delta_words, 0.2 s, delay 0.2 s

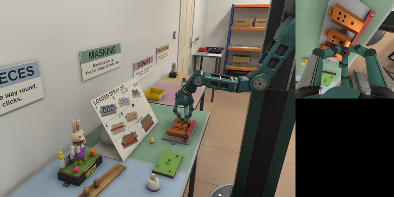R 198 513 1041, 7 100 2, 89 -5 -45, 21, tips 0 -19 152, 17 10 152, -16 9 152. Base. Camera 601, 0 36 93, 100 0 0

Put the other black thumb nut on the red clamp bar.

R right 36 up 4 away 49 cw 7 tipleft 3 close 15t500507497i492492496m509494496 B500500500
